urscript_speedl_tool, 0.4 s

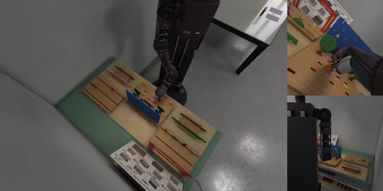R 115 998 445, -12 98 -14, -63 -18 -76, 0, tips 12 33 105, 21 44 106, 4 46 105, -8 36 47, -18 35 43. Base. Camera 1953, 0 90 43, 100 0 0

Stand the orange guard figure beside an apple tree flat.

speedl(in_tool([0.049, 0.036, 0.042, -0.02, 0.00, 0.00]), a=5)
rq_move(255)
set_thumb([0.000, 0.000, 0.000])
set_index([0.000, 0.000, 0.000])
set_middle([0.000, 0.000, 0.000])
set_ring([0.000, 0.000, 0.000])
set_little([0.000, 0.000, 0.000])
set_base([0.000, 0.000, 0.000])
